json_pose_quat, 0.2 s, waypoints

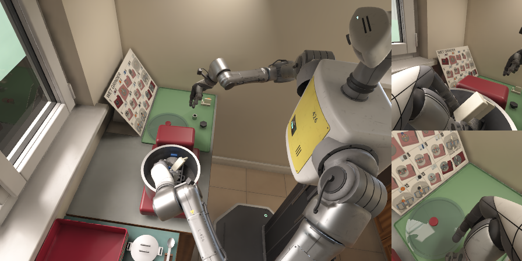R 489 -383 211, 22 60 -77, 41 -77 -48, 9, tips 16 33 134, 17 68 136, 7 47 80, -11 43 71. L 511 30 258, -29 -61 -73, -77 60 -20, 8, tips 16 -33 134, 17 -67 135, 7 -48 68, -11 -47 60. Base. Camera 433 550 1101, 2 -65 -76, -99 -12 8
{"right": {"position": [0.489, -0.383, 0.211], "rotation": [0.291, -0.926, -0.170, -0.171], "gripper": 0.009, "thumb": [0.016, 0.033, 0.134], "index": [0.017, 0.068, 0.136], "middle": [0.007, 0.047, 0.080], "ring": [-0.011, 0.043, 0.071]}, "left": {"position": [0.511, 0.030, 0.258], "rotation": [0.278, 0.376, -0.851, 0.239], "gripper": 0.008, "thumb": [0.016, -0.033, 0.134], "index": [0.017, -0.067, 0.135], "middle": [0.007, -0.048, 0.068], "ring": [-0.011, -0.047, 0.060]}, "base": [0.000, 0.000, 0.000]}

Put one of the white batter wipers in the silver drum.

{"right": {"position": [0.472, -0.440, 0.189], "rotation": [0.219, -0.959, -0.126, -0.128], "thumb": [0.016, 0.032, 0.134]}, "left": {"position": [0.502, 0.025, 0.251], "rotation": [0.217, 0.307, -0.903, 0.208], "gripper": 0.000, "thumb": [0.020, -0.063, 0.122], "index": [0.023, -0.036, 0.122], "middle": [0.007, -0.048, 0.069], "ring": [-0.011, -0.046, 0.060]}}
